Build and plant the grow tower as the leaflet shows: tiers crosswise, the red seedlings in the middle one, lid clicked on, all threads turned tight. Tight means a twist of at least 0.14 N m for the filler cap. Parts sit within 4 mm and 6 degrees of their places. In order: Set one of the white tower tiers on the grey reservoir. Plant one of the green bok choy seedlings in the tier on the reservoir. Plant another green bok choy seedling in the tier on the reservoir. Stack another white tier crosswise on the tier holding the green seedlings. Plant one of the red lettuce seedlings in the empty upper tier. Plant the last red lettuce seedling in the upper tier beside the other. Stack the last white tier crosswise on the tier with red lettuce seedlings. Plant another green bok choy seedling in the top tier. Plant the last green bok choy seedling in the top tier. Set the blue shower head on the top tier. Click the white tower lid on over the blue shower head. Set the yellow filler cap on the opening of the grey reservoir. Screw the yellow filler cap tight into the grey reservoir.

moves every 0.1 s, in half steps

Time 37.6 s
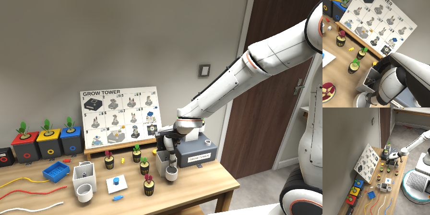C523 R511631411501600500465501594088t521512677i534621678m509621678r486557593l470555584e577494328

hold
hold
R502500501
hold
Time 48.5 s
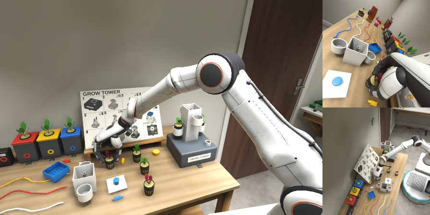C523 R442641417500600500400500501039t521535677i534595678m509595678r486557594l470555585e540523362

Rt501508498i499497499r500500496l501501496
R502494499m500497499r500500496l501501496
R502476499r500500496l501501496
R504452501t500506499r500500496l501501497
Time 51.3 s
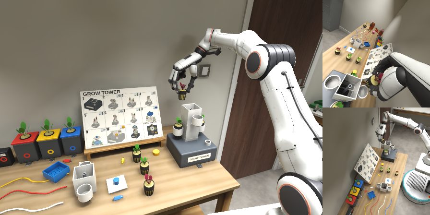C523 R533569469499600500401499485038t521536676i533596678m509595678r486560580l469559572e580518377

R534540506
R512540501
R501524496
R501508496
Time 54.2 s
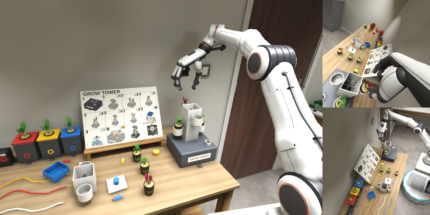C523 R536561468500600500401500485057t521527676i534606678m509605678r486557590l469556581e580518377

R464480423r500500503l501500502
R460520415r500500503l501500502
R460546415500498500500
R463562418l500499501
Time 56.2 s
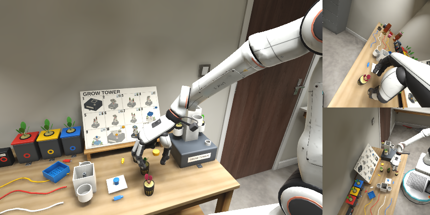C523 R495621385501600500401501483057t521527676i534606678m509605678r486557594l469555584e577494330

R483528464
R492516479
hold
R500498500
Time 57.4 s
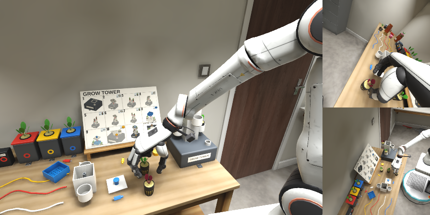C523 R492625380500600500401500483057t521527676i534606678m509605678r486557594l469555584e576495331

R502548501
R504560501
R504554501502500501500
R502544501
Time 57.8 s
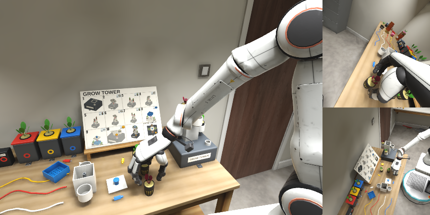C523 R492637381501600500401501483057t521527676i534606678m509605678r486557594l469555584e570497337

R502532499
R502518499
hold
hold
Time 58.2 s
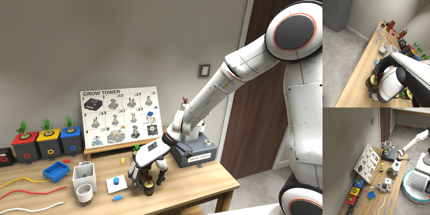C523 R492641381500600500401500483057t521527676i534606678m509605678r486557594l469555584e568498340

hold
hold
Rt500505500i500494500m500495500
Rt500511500i500489500m500489500
Rt500511500i500488500m500488500
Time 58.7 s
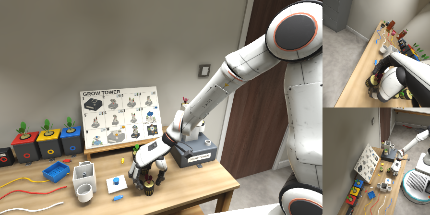C523 R492641381500600501401500483046t521533676i534600678m509600678r486557594l469555584e568498340

Rt500510500i500495500m500495500
Rt500499500
Rt501502499i499497499m500499499r500500499l501500499
Rt501506498i499495499m500496499r500500496l501501496
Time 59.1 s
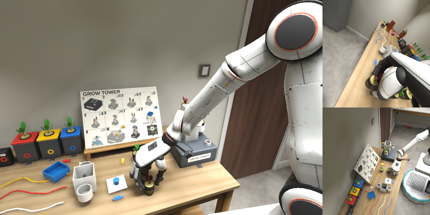C523 R492641381500600501401500483038t521536677i534595678m509595678r486557593l470555584e568498340

Rm500497499
R510490503t500508498m500497499r500500496l501501496
R522476511500498500500i500495499r500500496l501501497
R538456519t500507499r500500496l501501497
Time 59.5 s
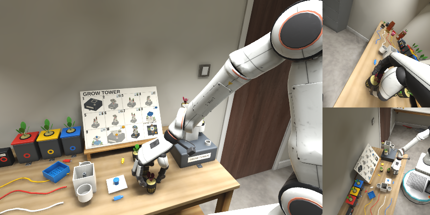C523 R495638382500600501402500482037t521537676i534595678m509594678r486557587l470557578e570498339

R550444527500498500500r500501496l500501497
R561432534500496500500t501507499r500501496l500501497
R566426538498494499500
R570422539499496498500r499501496l500501497
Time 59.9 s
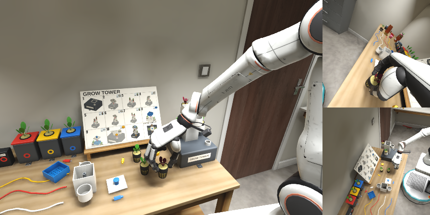C523 R508623390498600501402498479037t521536676i534595678m509594678r486558583l470558575e579495332

R572424540499496496500
R572422540499494496500
R572422540499494498500r500502498l500501499
R570422539499496498500
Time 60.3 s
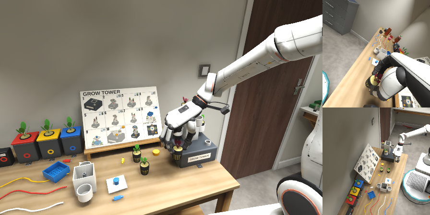C523 R522607398498600501403498476037t521536676i534595678m509594678r486560580l469560572e584493325

R570422539499496496500
R570422539497494495500
R570422539497494497500
R567424540499494498500
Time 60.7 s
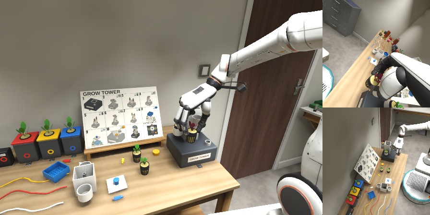C523 R537590406498600501404498472037t521536676i534595678m509594677r486560579l469560572e586493324

R569422543499494496500
R567424549
R560430557497496497500
R544442569499496498500
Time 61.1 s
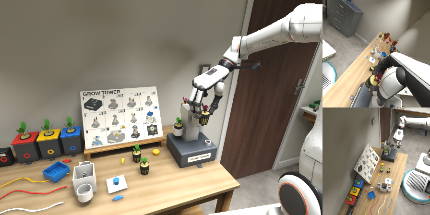C523 R550574418498600501405499469037t521536676i534595678m509594677r486560579l469560572e587494329

R523460584499496498500
R500484585
R485504581
R483520560
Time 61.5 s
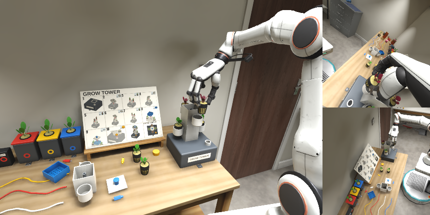C523 R550572435499600499405499467037t521536676i534595678m509594677r486560579l469560572e586498346

R487530536502500499500
R493526517
R496512505
hold
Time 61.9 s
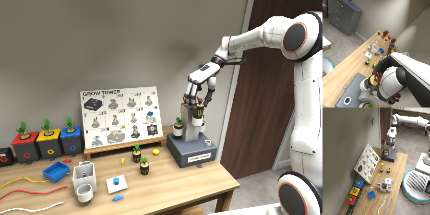C523 R548576438500600500405500468037t521536676i534595678m509594677r486560579l469560572e585500352

hold
R500516500
R498536501
R498544499
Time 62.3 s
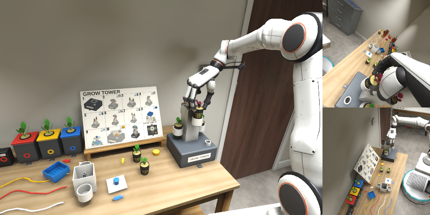C523 R548582439500600500405500467037t521536676i534595678m509594677r486560579l469560572e585501353

R501542498
R503534497
R501524498
R501512498
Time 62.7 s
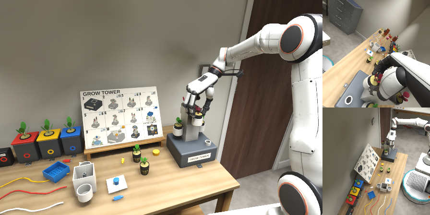C523 R548589439500600500405500468037t521536676i534595678m509594677r486560579l469560572e585501354

hold
hold
hold
hold
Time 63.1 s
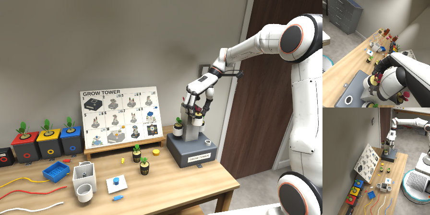C523 R548589439500600500405500468037t521536676i534595678m509594677r486560579l469560572e585501354

hold
R501496496t501505499i499497499m500498500
Rt500502500i500499500m500499500
R501494498t500499500i500501500m500501500
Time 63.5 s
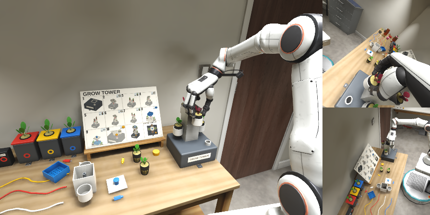C523 R548588439500600500405500468038t521535677i534595678m509594678r486560579l469560572e585501354

R502492499t500499500i500501500
R502490499t500498500i500502500m500502500
R501488496t500498500i500503500m500503500
R502472492t500494500i500508500m500507500r500499502l500499502
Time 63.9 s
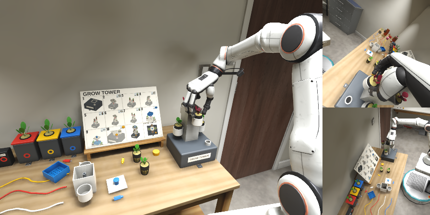C523 R548586438500600500405500467044t521533677i534599678m509598678r486560579l469560572e585501353

R505456483t500489500i500512500m500512500r500499505l501497504
R516454453t500485500i500515500m500515500r500499505l501497508
R520464423t500484500i500515500m500517500r500498509l500499504
R502488409i500511500m500512500l500500502
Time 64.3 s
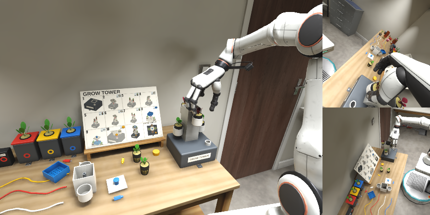C523 R550578427499600501405500468081t521515677i534617679m509617678r486557589l469557579e586497343

R469510412r500499507l500500502
R436526425498498499500r500500503
R414532444r500500502l501500502
R405534460l501500502
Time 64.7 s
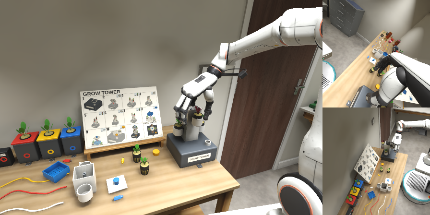C523 R536584413501600501406501467087t521512677i534621678m509621678r486557593l469557581e585494330

R399534466l500500502
R400534471l500499502
R400532473
R400532473l501499501
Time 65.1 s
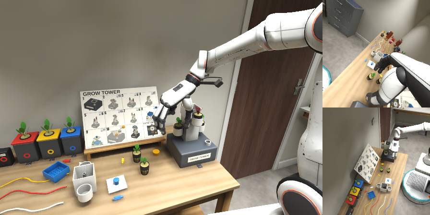C523 R514591407502600500406502467087t521512677i534621678m509621678r486557593l469556584e582494332

R398534472501498504500
R399534475l501500501
R401532475
R398532472501500504500
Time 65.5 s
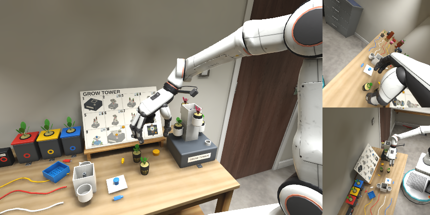C523 R492599401502600500406502466087t521512677i534621678m509621678r486557593l470556585e575496337

R398532472
R400532473
R397534474
R399534475
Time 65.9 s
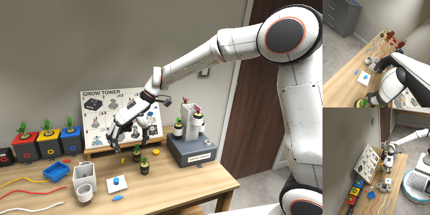C523 R470607395502600500406502466087t521512677i534621678m509621678r486557594l470556585e565500342

R402532473
R400532473
R400532473501498504500
R400532473
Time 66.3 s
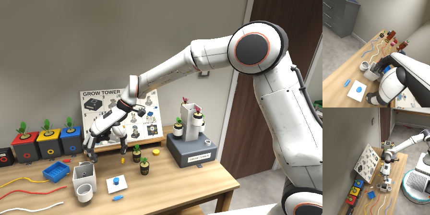C523 R448614390502600500406502465087t521512677i534621678m509621678r486557594l470556585e552506346

R405530474
R415528477
R426524481
R442518485
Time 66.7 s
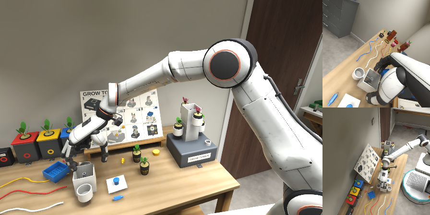C523 R431620385502600500406502465087t521512677i534621678m509621678r486557594l470556585e540514349

R455512489
R477506493
hold
R502498501
